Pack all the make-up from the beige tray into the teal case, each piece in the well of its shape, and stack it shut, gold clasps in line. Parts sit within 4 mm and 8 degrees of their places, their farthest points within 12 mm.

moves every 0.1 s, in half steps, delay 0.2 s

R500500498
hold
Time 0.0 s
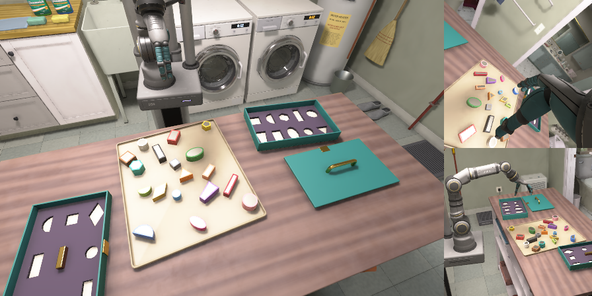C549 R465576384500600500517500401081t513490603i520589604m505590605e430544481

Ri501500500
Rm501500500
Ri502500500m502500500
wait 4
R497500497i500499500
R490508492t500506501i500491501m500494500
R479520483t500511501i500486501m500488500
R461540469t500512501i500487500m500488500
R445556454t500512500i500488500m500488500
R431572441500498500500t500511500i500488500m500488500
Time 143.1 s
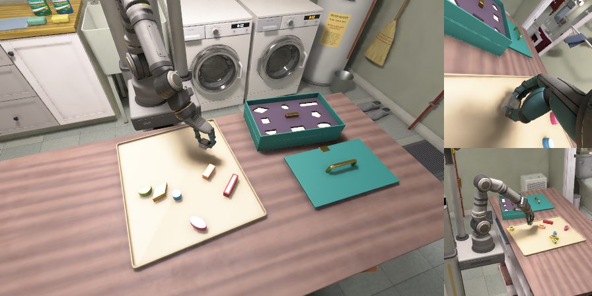C549 R492636377500600500588500453023t512520604i520555606m506557605e433545440

R612462560500458498500
R612464560500460498500
R612468560502460500500t503514496
R612472560502460500500
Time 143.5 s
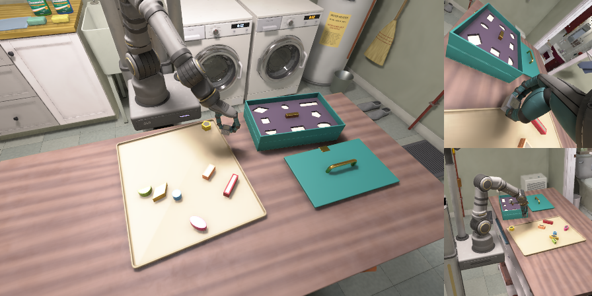C549 R511630387500600500597500475023t512520604i520555606m506557605e437545439

R613478562500460500500
R615488562500460498500
R605504558500462498500
R593524549501464498500
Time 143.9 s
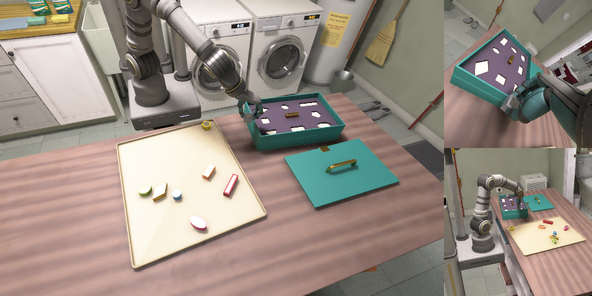C549 R532626398499600500600501500023t513520604i520555606m506557605e444548435

R567538537501470498500
R543542522501478498500
R519534510500486498500
R505520503
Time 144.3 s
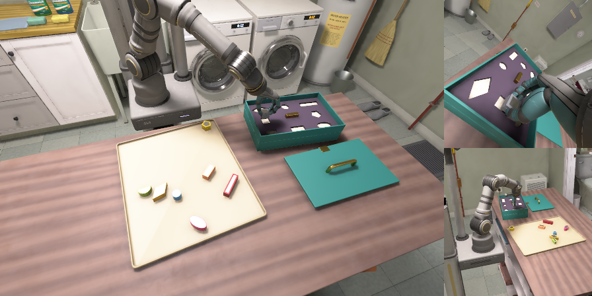C549 R543632404500600501599500517023t513520604i520555606m506557605e453553429

hold
hold
hold
hold
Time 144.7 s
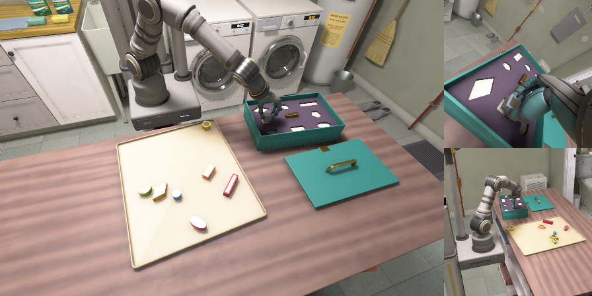C549 R544634404500600500598500519023t513520604i520555606m506557605e455554428

hold
hold
R497498497
hold
hold
R498498499
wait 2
R498500499504502499500
R498502499506506499500
R498508499508508500500
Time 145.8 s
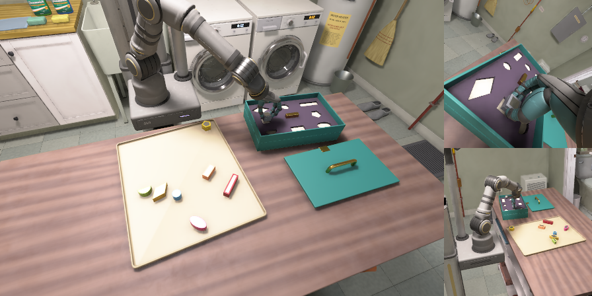C549 R544634404500600500598500519023t513520604i520555606m506557605e455554428

R498512499
R498516499504504499500
R500516498
R500512498
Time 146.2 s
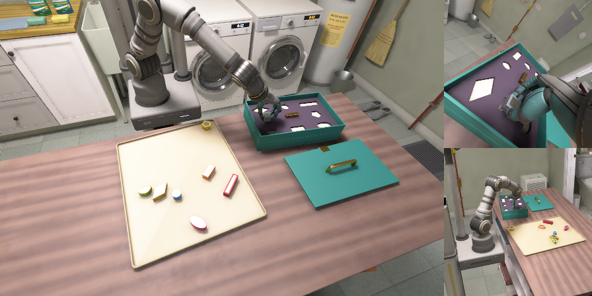C549 R543636404500600504599499515023t513520604i520555606m506557605e455554427

hold
R498502499t501514497i499490497m499495499
hold
hold
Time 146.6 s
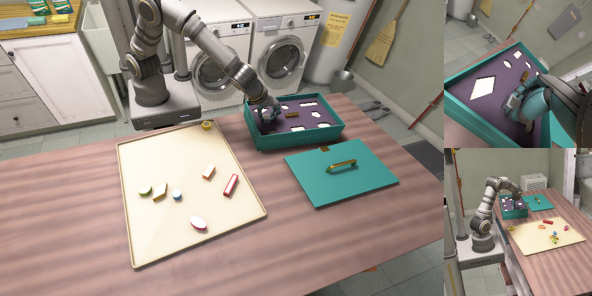C549 R544637404501600504599498515023t513520604i520555606m505557605e455555426

Rt501507499i499495499m500498499
R496498499t501500500i500501500m501500500
Rt500499500m500501500
Rt500499500i500502500m500502500
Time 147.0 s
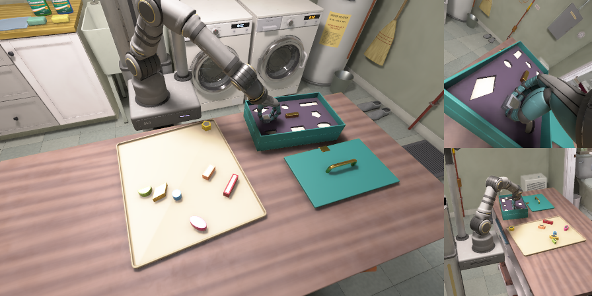C549 R543637404501600504599498515025t513519605i520556606m505557605e455555426

Rt500498500i500502500m500502500
Rt500498500i500503500m500503500
Rt500497500i500503500
Rt500499500i499504500m500502500
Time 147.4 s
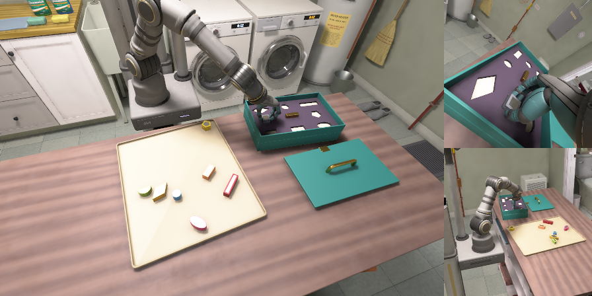C549 R543637404501600504599498515029t513517605i521559606m505560605e455554426

hold
R498496499i500502499m500501500
R498484499
R495468497t500499500i500502500m500502500
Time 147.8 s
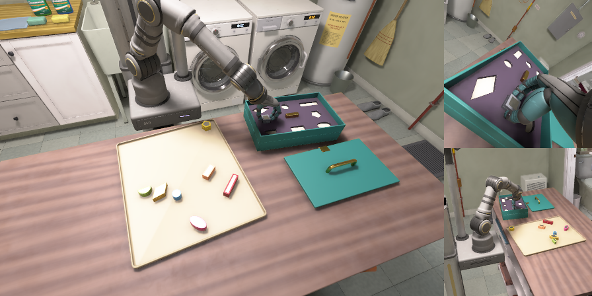C549 R543637404501600504599498515033t513516605i520562606m505562605e455554426

R484450485i500501500
R467442469500498500500
R443448444500496500500t500499500e469484510
R423462424500494500500
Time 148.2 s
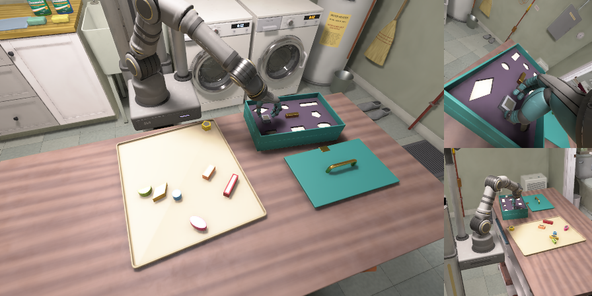C549 R541631403501600504599498515035t513515605i520564605m505563605e452553428

R410480413498492500500
R402494407498492500500
R400504406498490500500
R400512406
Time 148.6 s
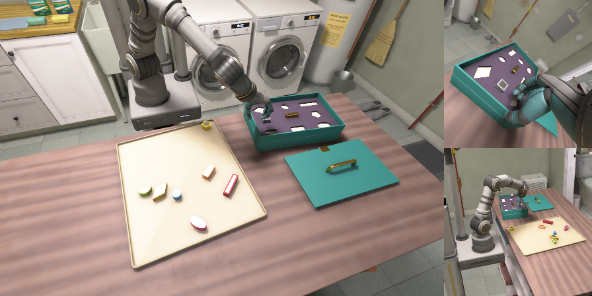C549 R528626390501600503598498519036t513515605i520564605m505564605e447551427

R402516405499492502500
R402520407499492502500
R402522405499490502500
R402524405498492500500
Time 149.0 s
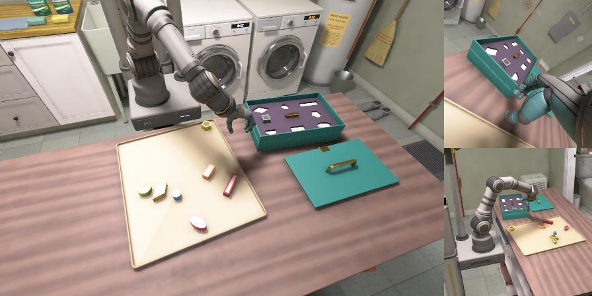C549 R512628374500600502597499523036t513515605i520564605m505564605e444552422

R402526407498492500500
R402528407498492500500
R402528407498490500500
R404528407500492500500
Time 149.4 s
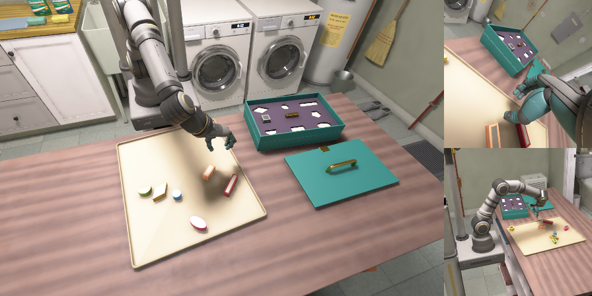C549 R494633357500600501596500529036t513515605i520564605m505564605e441556413

R405530409498492500500
R405530410498492500500
R411528415498492500500
R421524425498494500500
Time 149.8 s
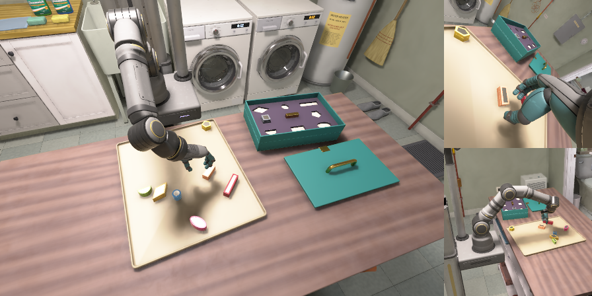C549 R480638344500600501594500533036t513515605i520564605m505564605e438564403

R438518441498494500500
R457512459
R476506477
R489502488
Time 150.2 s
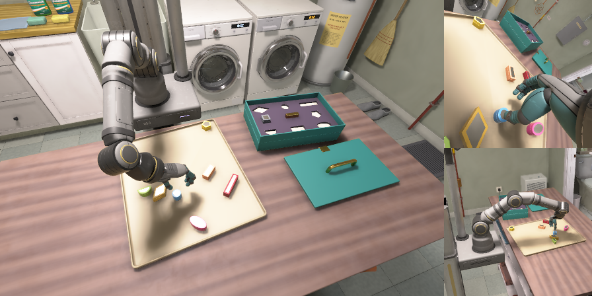C549 R468641333500600500593500537036t513515605i520564605m505564605e434573395

hold
hold
hold
hold
hold
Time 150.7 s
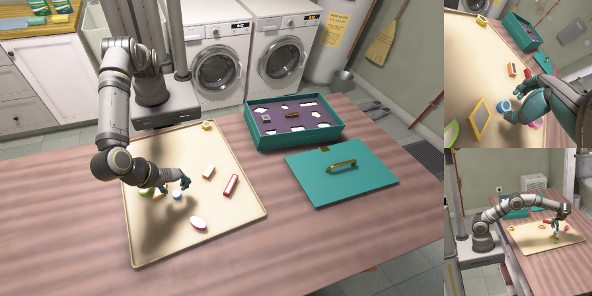C549 R467642332500600500593500537036t513515605i520564605m505564605e434575394

R500500502
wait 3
R500500500
R500508500
R502518500
R500528500
R500534500t500503500i500497500m500497500
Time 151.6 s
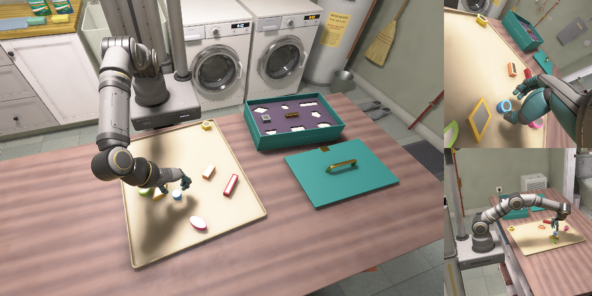C549 R467643332500600500593500537036t513515605i520564605m505564605e434575394

R500532500t500505500i500495500m500495500
R500526500t500505500i500495500m500495500
R500516500t500505500i500495500m500495500
Rt500504500i500495500m500495500
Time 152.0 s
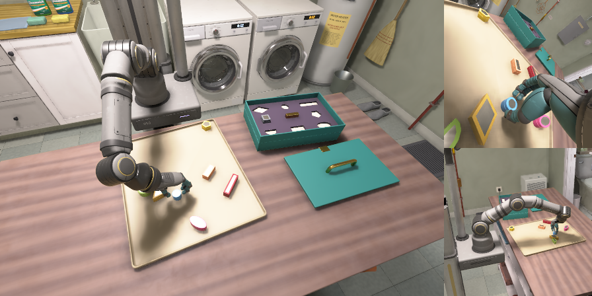C549 R468648332500600500593500537028t513519605i520559605m505559605e434577393

Rt500504500i500495500m500495500
Rt500501500i500499500m500499500
Rt500506499i499498499m500498499
Rt501512497i499495498m500496498
Rt501515496i499494498m500494497
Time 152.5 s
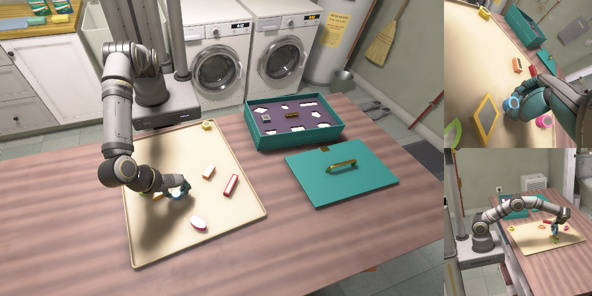C549 R468649332500600500593500537023t513521605i520556606m505556606e434577393

Ri499494498
R503496505i499492498m500493497e509494504
R514490513m500493498
R530482530
R549472547500502500500
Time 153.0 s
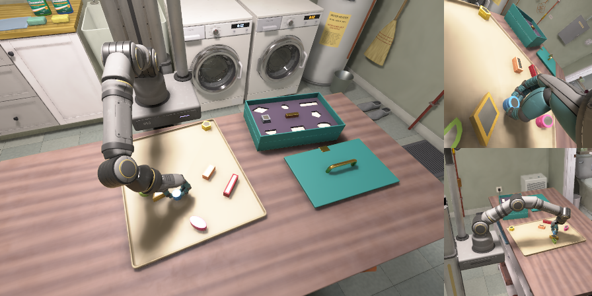C549 R468649332500600500593500537020t513522604i520556605m506555605e435576393

R568464565
R582456578500504500500
R590454587500506500500
R593454590
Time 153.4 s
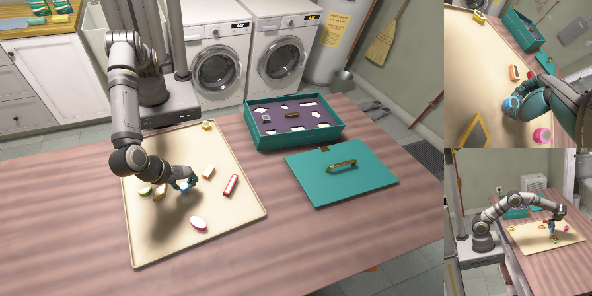C549 R476644340500600500593500536020t513522604i520555605m506555605e438567400

R593456592502506500500
R595458591
R595460591502506500500
R595462591500506500500
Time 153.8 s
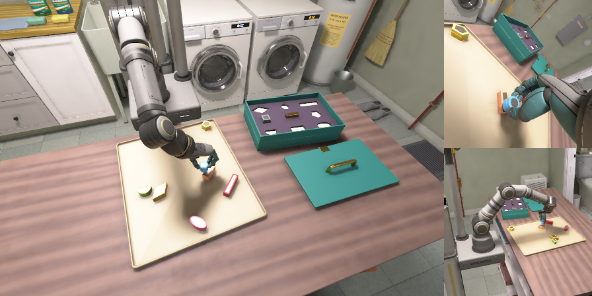C549 R494636357500600500595500532020t513522604i520555605m506555605e441558411

R596466593500506500500
R596468593
R598470593501504498500
R597474591501506498500
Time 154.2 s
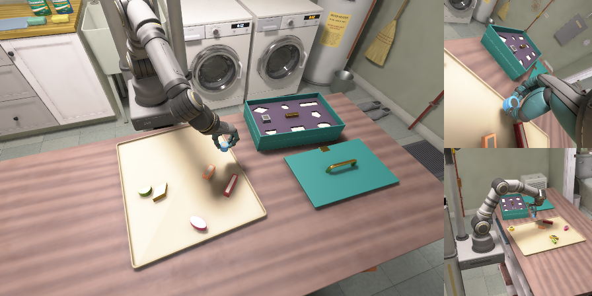C549 R510631372499600500596501529020t513522604i520555605m506555605e444553420

R598476593500506498500
R598480593500506500500
R598484595500506500500
R598488595
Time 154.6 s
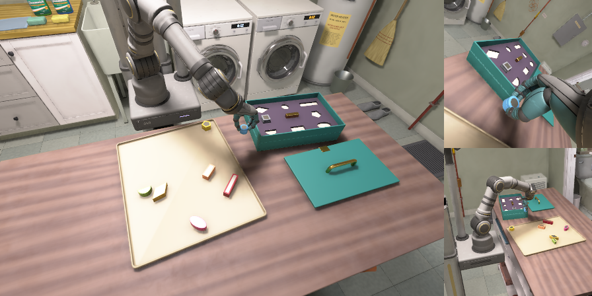C549 R526627387500600500596500526020t513522604i520555605m506555605e447552425

R598494595500506498500
R598500595
R598508593500506498500e553518524
R598516593500506500500
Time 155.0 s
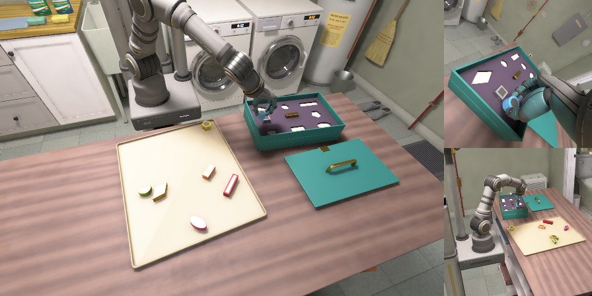C549 R541625401499600500597501524020t513522604i520555605m506555605e453553429

R592524588
R585530582500504498500
R569532567501504498500
R550530549
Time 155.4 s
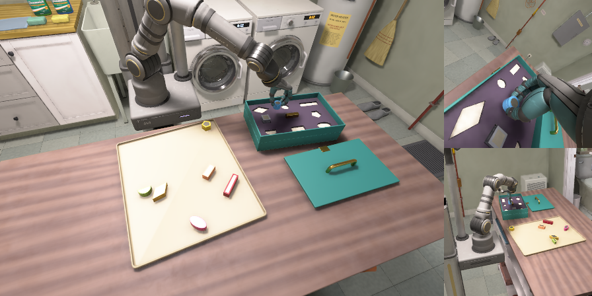C549 R557628416499600500598501521020t513522604i520555605m506555605e463557432

R531520531
R516510515500502498500t502514496i499493499
hold
R500500500
